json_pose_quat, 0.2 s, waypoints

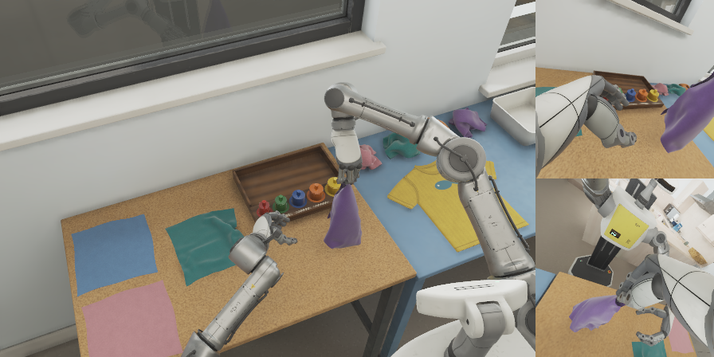R 609 -44 328, 0 1 -100, -96 28 0, 0, tips 18 48 134, 24 56 136, 8 49 134, -11 51 132. L 619 131 167, 0 -77 -64, -100 0 0, 56, tips 13 -15 134, 25 -87 135, 6 -87 136, -11 -87 132. Base. Camera -187 501 1338, 64 -24 -73, -37 -93 -2
{"right": {"position": [0.609, -0.044, 0.328], "rotation": [0.003, -0.602, 0.799, 0.002], "gripper": 0.000, "thumb": [0.018, 0.048, 0.134], "index": [0.024, 0.056, 0.136], "middle": [0.008, 0.049, 0.134], "ring": [-0.011, 0.051, 0.132]}, "left": {"position": [0.619, 0.131, 0.167], "rotation": [0.300, 0.641, -0.639, 0.301], "gripper": 0.056, "thumb": [0.013, -0.015, 0.134], "index": [0.025, -0.087, 0.135], "middle": [0.006, -0.087, 0.136], "ring": [-0.011, -0.087, 0.132]}, "base": [0.000, 0.000, 0.000]}

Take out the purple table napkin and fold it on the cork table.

{"right": {"thumb": [0.022, 0.080, 0.117], "index": [0.020, 0.035, 0.126], "middle": [0.005, 0.040, 0.129]}}
